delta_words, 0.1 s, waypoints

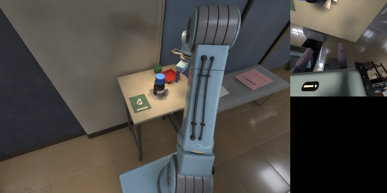R 213 480 607, 1 100 0, 60 -1 80, 72. Base. Camera 680, 0 75 67, 100 0 0

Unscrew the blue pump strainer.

R left 44 down 9 away 9 cw 47 B501500500
